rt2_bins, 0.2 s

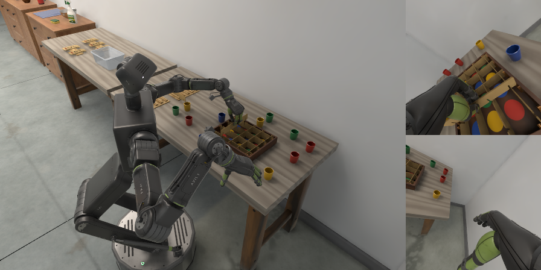R 349 -431 292, 0 0 -100, 100 0 0, 96, tips 15 -12 123, 21 106 124, 4 106 125, -13 107 122, -28 104 102. L 535 165 93, 6 0 -100, -51 86 -3, 0, tips 15 -40 124, 24 -52 125, 5 -53 125, -10 -43 56, -22 -42 51. Base. Camera 88 -1054 1012, 17 77 -62, 98 -22 0

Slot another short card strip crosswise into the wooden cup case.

0 128 128 128 128 128 128 0 128 128 128 128 128 128 128 128 128 128 128 128 128 128 128 128 128 123 128 128 128 255 128 128 128 128 128 128 128 128 128 128 128 128 128 128 128 128 128 128
